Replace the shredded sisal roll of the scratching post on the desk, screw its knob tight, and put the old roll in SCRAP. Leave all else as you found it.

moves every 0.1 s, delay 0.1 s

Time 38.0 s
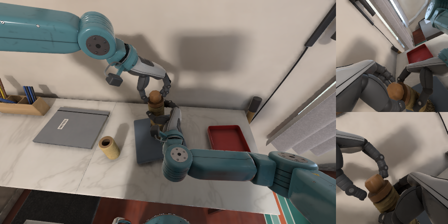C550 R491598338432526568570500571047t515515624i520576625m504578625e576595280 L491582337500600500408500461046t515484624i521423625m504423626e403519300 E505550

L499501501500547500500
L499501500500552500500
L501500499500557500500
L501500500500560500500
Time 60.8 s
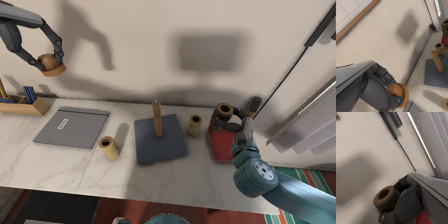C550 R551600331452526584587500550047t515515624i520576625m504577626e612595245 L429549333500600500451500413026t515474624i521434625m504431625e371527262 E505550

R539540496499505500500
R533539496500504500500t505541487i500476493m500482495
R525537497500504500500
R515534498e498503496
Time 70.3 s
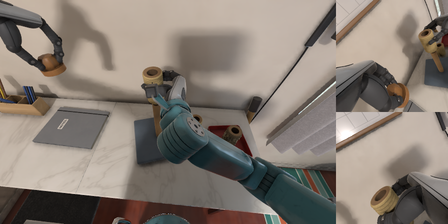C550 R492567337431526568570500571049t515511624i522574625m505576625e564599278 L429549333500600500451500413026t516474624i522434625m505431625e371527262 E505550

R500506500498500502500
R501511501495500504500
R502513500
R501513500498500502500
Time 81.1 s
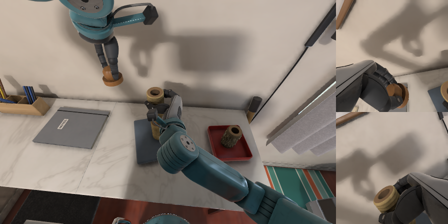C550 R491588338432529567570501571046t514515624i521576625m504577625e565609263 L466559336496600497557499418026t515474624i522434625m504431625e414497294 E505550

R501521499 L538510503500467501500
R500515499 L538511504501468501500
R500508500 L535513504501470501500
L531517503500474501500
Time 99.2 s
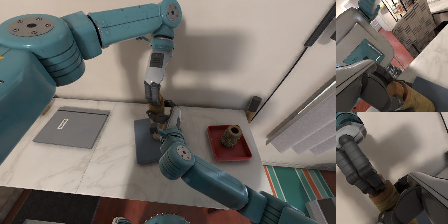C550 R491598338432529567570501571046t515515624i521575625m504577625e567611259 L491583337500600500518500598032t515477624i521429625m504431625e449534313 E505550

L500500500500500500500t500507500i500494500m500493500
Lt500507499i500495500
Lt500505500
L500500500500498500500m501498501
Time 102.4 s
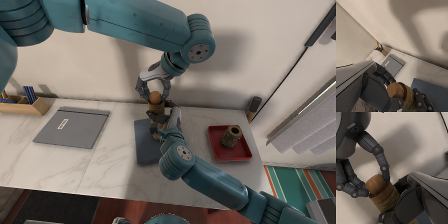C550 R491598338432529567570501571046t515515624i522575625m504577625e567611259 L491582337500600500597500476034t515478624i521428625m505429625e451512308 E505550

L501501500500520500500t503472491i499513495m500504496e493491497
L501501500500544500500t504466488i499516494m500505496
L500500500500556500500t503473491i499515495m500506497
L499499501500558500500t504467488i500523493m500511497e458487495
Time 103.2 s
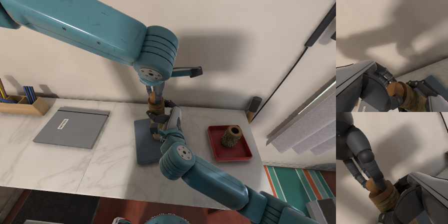C550 R491598338432529567570501571046t515515624i522575625m504577625e567611259 L491583337500600500523500403027t515474624i522431625m504433624e429507305 E505550

L500500501500555500500t503479494i499513496m500504499
L500500500500551500500t502481495i499512497m500503499e464509489
L500500500500546499500t502483495i499511497
L501500501500541499500t501484496m501503499
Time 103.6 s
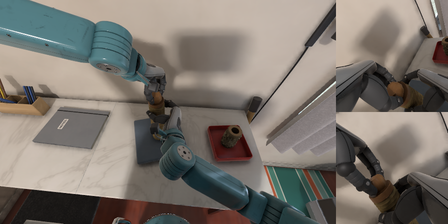C550 R491598338432529567570501571046t515515624i522575625m504577625e567611259 L491583337499600500446499416028t515474624i521430625m504433625e410511300 E505550

Rt505540487i499476493 L501500501500538499500t501483496i499512497
L501500501500537500500t502479494i499515496m501504499e489534507
L501500500500540500500t502478494e493551512
L500500500500543500500e503556515
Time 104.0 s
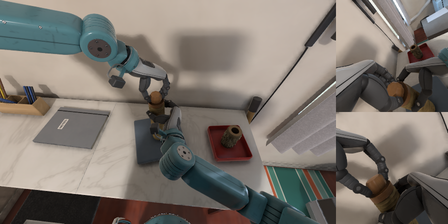C550 R491598338432529567570501571046t515515624i522575625m504577625e567611259 L491583337500600500409500458028t515475624i521431625m504433625e404520301 E505550

L500500500500547500500e517547517
L500501500500552500500
L500501500500557500500t501480494i500514496
L500500500500559501500
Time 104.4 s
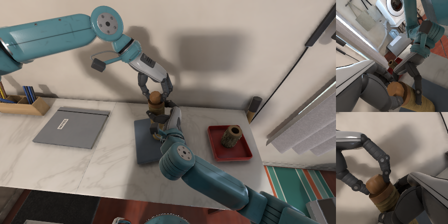C550 R491598338432529567570501571046t516515624i522575625m504577625e567611259 L491582337500600500403500525028t515474624i521430625m504432625e409538307 E505550

L501501499500559501500e559496516
L500501499500559501500t502482495
L500500499500559501500e560491506
L500501499500559502500e557482500
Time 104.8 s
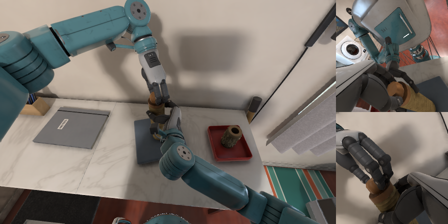C550 R491598338432529567570501571046t516515624i522575625m504577625e567611259 L491583337501600500455500589028t515474624i522431625m504432625e432539314 E505550

L500500499501546502500t501490498i499507499m500502500e541480497
L499500499501524502500t500499500i500499500m500499500
L499500500t499501500i500499500
Lt499501500i500498500m500498500
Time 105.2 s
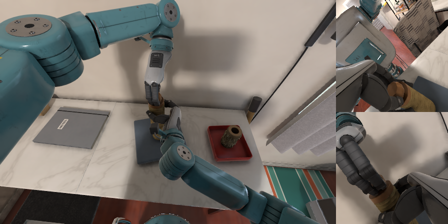C550 R491598338432529567570501571046t516515624i522575625m504577625e567611259 L491583337501600500516500599030t515476624i522430625m504432625e449534313 E505550

Lt499501500i500498500m500497500
Lt500502500i500497500m500497500
Lt500507500i500493500m500492500
Li500496500m500494500
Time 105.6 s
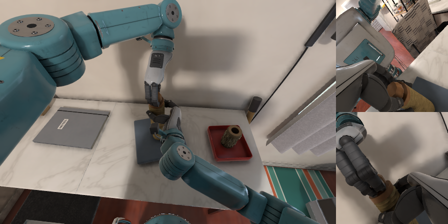C550 R491598338432529567570501571046t516515624i522575625m504577625e567611259 L491583337500600500517500598034t515478625i522427625m504429625e449534313 E505550

hold
L500500500500498500500t500502500i499500500
L500500500500478500500
L500500500500454500500e462499502
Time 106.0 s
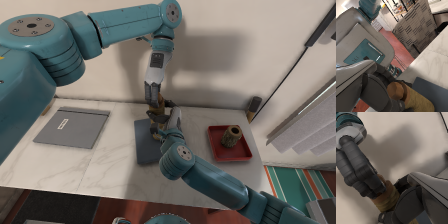C550 R491598338432529567570501571046t516515624i522575625m504577625e567611259 L491583337500600500516500599046t515484625i522423625m504423625e449534313 E505550

L499500500500442500500
L499500500500439500500e437497493
L500499499500438499500
L499499499500438499500e440487482
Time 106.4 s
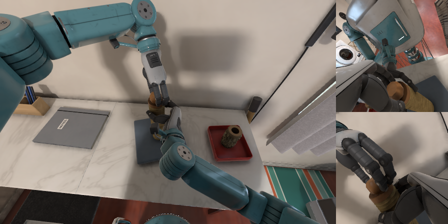C550 R491598338432529567570501571046t516515624i522575625m504577625e567611259 L491583337499600501444499583046t515484625i521423625m504423625e429533313 E505550

L499499500500440499500
L500499500500443499500e461474478
L501499499500450498500
L501499499500458498500
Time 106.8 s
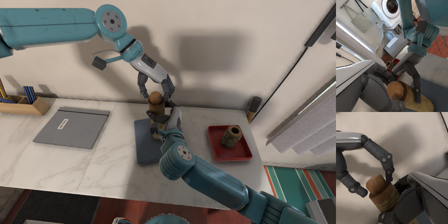C550 R491598338432529567570501571046t516515624i522575625m504577625e567611259 L491583337498600500401498511046t515484625i521423625m504423625e409525305 E505550

L500499499500463499500e503458485
L500499500500465499500
L500499499501467500500
L500500499500470500500e519470491
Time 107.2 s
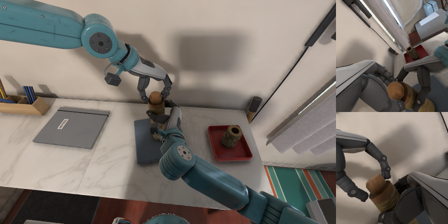C550 R491598338432529567570501571046t516515624i522575625m504577625e567611259 L491583337500600500411500455046t515484625i521423625m504423625e409509298 E505550

L500500499500471500500e509492499
L500501500500468500500e502509507
L501500501500458500500e506519515
L501499501500449499500
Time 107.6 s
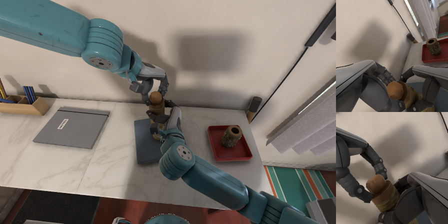C550 R491598338432529567570501571046t516515624i522575625m504577625e567611259 L491583337499600500439499421046t515484625i521423625m504423625e414503297 E505550

L501499501501443499500
L501499500501440500500
L500500500500439501500
L500500499500439501500t501497500i500502500m500502500e550512512
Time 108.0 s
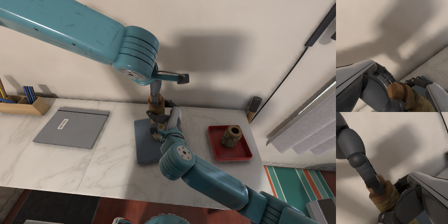C550 R491598338432529567570501571046t516515624i522575625m504577625e567611259 L491583337501600500514500401046t515484625i521423625m504423625e428504303 E505550

L501500499500438501500t501496500m500501500
L501501498499440500500t501488498i500507499m500503499
L501501498499450500500t500496500i500504500m500503500e533512503
L500500499500463501500t500493500i500508500m500509500
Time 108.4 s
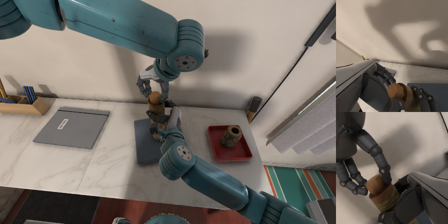C550 R491598338432529567570501571046t516515624i522575625m504577625e567611259 L491583337501600500586500449040t515480624i521426625m504424625e447510307 E505550

L500500499500479501500t500503501i500504501m500511501
L500500499500495500500t500497499i500502499m501500500
L500501500500520500500t502481495i500510497m500501499
L501500500500544500500t503468489i499517494m500503497
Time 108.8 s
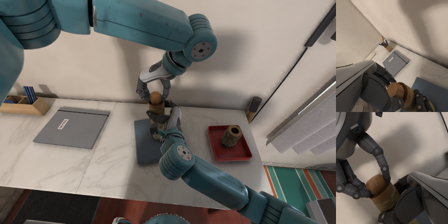C550 R491598338432529567570501571046t516515624i522575625m504577625e567611259 L491583337500600500598500481032t515478625i521431626m504432626e453513308 E505550

L500500500500556500500t502475493i500515496e465485496
L499500501500558500500t503472490i499519494m500507497
L499499501499558500500t504469488i500521493m501508497e452492494
L499499501499558500500t504466486i499522492
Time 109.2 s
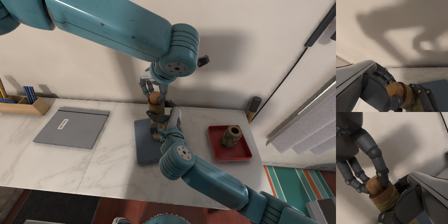C550 R491598338432529567570501571046t516515624i522575625m504577625e567611259 L491583337500600500561500421029t515475624i521431625m504431624e440508307 E505550

L499499501500559500500t504468488i499521493e445505491
L500500501500558499500t503470488m500506498
L500500501500554499500t503472490i499519494m500505498e453513489
L500500501500550499500t503474491i499517495m500504499e465507488
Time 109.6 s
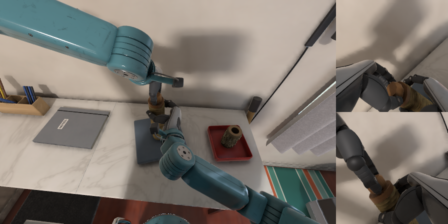C550 R491598338432529567570501571046t516515624i522575625m504577625e567611259 L491583337499600500481499402028t515474624i521431625m504432624e418509303 E505550

L500500501500546500500t503476492i499516495
L500499501500540500500t503477493m501503499
L500500501500536499500t502478493i500516496
L501500501500536499500e489531506
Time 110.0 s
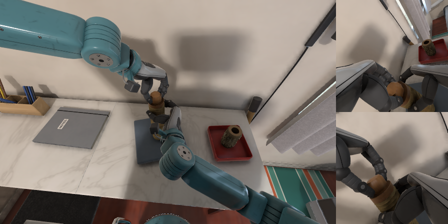C550 R491598338432529567570501571046t516515624i522575625m504577625e567611259 L491583337499600500424499435028t515474624i521430625m504431624e407513299 E505550

L501500501499539500500e492548511
L501500501499542500500e502557515
L500500500499546500500t502477492i498516495m500504499e514549516
L500500500500552500500
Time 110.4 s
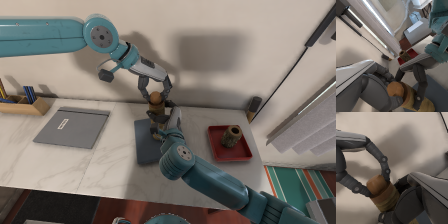C550 R491598338432529567570501571046t516515624i522575625m504577625e567611259 L491583337499600500401499486028t515474624i522431625m505431624e404531303 E505550

L501500500500556500500t503476492i499518495
L501500500500558500500t503475491i499519494m500505498
L501500500500559501500t503474491e558498516
L501500499500559501500
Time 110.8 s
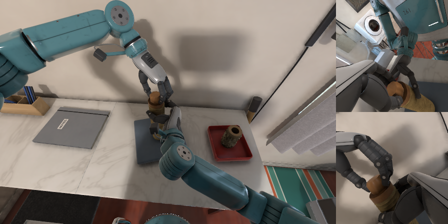C550 R491598338432529567570501571046t516515624i522575625m504577625e567611259 L491583337500600501421500561028t515474623i521430625m504431624e419541311 E505550

L501500499500559501500i499520494e561491506
L501500499500559501500t503473491m501505499e558482501
L500500499500548502500t501485496i500511497m500503499e544479497
L500500499500526502500t500499500i500501500m500501500
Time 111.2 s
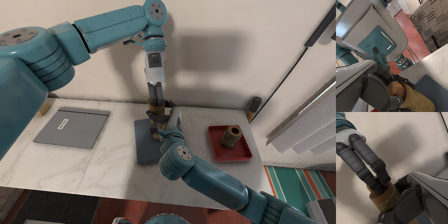C550 R491598338432529567570501571046t516515624i522575625m504577625e567611259 L491583337501600500495500600028t515474624i520430625m504431624e443537314 E505550

Lt500501500i500499500m500499500
Lt500501500i500498500m500498500
Lt500501500i500498500m500497500
Lt500501500i500497500m500497500
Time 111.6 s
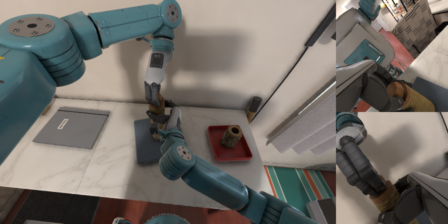C550 R491598338432529567570501571046t516515624i522575625m504577625e567611259 L491583337500600499517501598032t515477624i521429625m504430624e449534313 E505550

Lt500507500i500495500m500493501
Lt500508500m500495501
Lt500506500
L500499500500499500500t500502500
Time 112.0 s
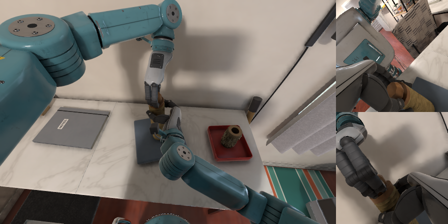C550 R491598338432529567570501571046t516515624i522575625m504577625e567611259 L491583337500600500517500598043t515482624i521424625m504424625e449533313 E505550

L500500500501481500500
L500500500501458500500m501499500e463500501
L499500500500444500500
L499499500500440499500e440497495
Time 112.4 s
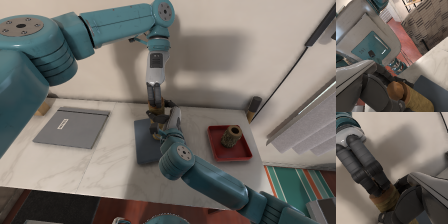C550 R491598338432529567570501571046t516515624i522575625m504577625e567611259 L491583337499600501489499599046t515484624i521423625m504424625e442534314 E505550

L500500500500440499500
L500499500500440499500e442489484
L500499500500440499500
L500499499500441499500e457477478
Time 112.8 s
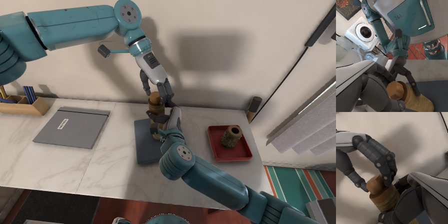C550 R491598338432529567570501571046t516515624i522575625m504577625e567611259 L491583337498600501417498555046t515484624i521423625m505423625e418531310 E505550

L500500499500447498500
L500499499500456498500e484467482
L500499499500461498500e500457484
L500499499500464499500
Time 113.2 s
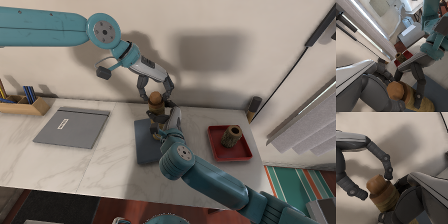C550 R491598338432529567570501571045t516515624i522575625m504577625e567611259 L491583337499600500402499482046t515484624i521423625m505423625e406520302 E505550

L500500499500468499500
L500500499500470500500e518470491
L500500499499470500500e510489498
L501500500500464500500e504510508
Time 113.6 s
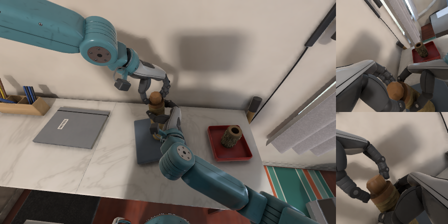C550 R491598338432529567570501571046t516515624i522575625m504577625e567611259 L491583337500600500421500438046t515484624i521423625m505423625e412503297 E505550

L501499501500455500500e512512513
L501499502501448500500
L501499501501444500500e546490510
Rt504540488i498475493m501484495 L501500500501441500500t500499500
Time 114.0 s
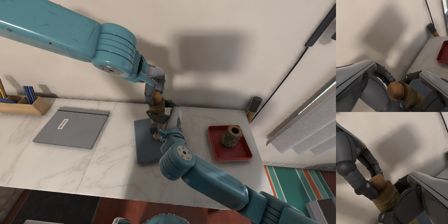C550 R491598338432529567570501571045t516515624i522575625m504577625e567611259 L491583337500600499472499404046t515484624i521423625m505423625e418505300 E505550

L500499500500440500500t500491500i500505500m500502500
L500500499500451501500t500499500i500501500m500501500e540510510
L501500498500473501500t500495500i500506500m500506500
L500501499t500492500i500509500m500511500
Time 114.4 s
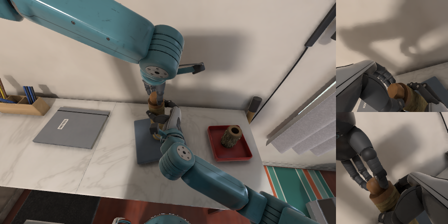C550 R491598338432529567570501571045t516515624i521575625m505577625e567611259 L491583337500600500550500413040t515479624i521426625m505424625e437505304 E505550

Lt500489500i500511500m500511500
L500501500500510500500t500494499i500503500m500501500
L500501500499531500500t501480494i500511496m500502498
L500501500499549500500t503468488i500518493m500506496
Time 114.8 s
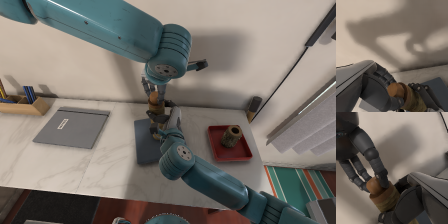C550 R491598338432529567570501571045t516515624i521575625m505577625e567611259 L491583337500600500552500415031t515477625i521431626m504432626e438505305 E505550

L500500500500556500500t503472490i500517494e449504492
L500500500500556500500t503469489i499519494
L500500500500555500500t503469488i499520493m500507498
L500500500500552499500t503470489m500506498e464509489
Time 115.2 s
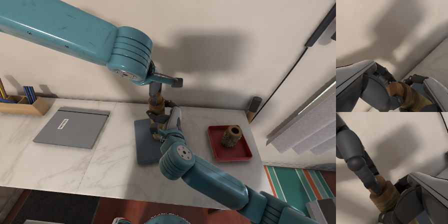C550 R491598338432529567570501571045t516515624i521575625m505577625e567611259 L491583337499600499480499402028t516474624i522431625m504432624e419508302 E505550

L500500500500545499500t503472490i499519494
L500500501500538499500t502474491m501505498
L500500501500535499500t502476492i498518495m501505499e489513500
L501500501500535500500t502477492i499517495m501504499
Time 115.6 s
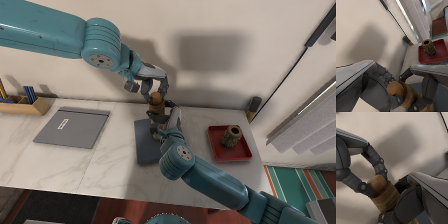C550 R491598338432529567570501571045t516515624i521575625m505577625e567611259 L491583337500600500424499435028t515474624i522430625m504432624e407512299 E505550

L501500501500534500500
L501500500500535500500t502478493i499516495e499529510
L501500500500540500500
L501500500500547500500
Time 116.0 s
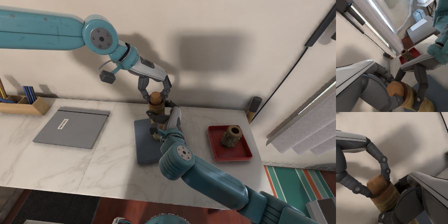C550 R491598338432529567570501571045t515515624i521575625m505577625e567611259 L491583337500600500402500480028t516474624i521430625m504432624e405522302 E505550

L500500500500552500500e530524519
L500500499500555500500t500476492i499518495
L501500499500556500500t499480493i500517495m501504499
L500500499500557500500t498482494i500516496m501503499e556506515
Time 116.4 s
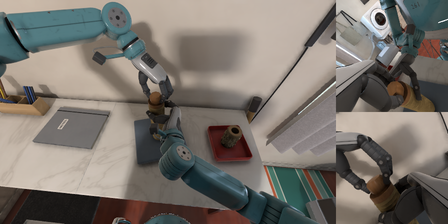C550 R491598338432529567570501571045t515515624i521574625m505576625e567611259 L491583337500600500414500550028t518474624i520429625m504432624e416532309 E505550

L500500499500557501500t498478493i500518495m501504499
L501500500501556501500t497475491i500520494m500506498
L502500500501542501500t496473490i500519494m500509497
L502499500501521501500t492475491i500519494
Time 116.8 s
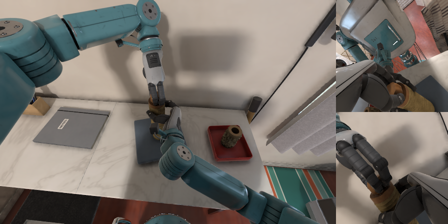C550 R491598338432529567571501571045t516515624i521574625m505576625e567611259 L491583337501600499478501597026t523472623i520431625m504430625e439535314 E505550

Lt490473490i499520494m501511497
R498501499 Lt492476491i499514495m501513496
Rt503538489i499477493m500485496 Lt495479493i499512497m501511497
Rt501519497i499488498m500493499 Lt496490497i500505498m500505498
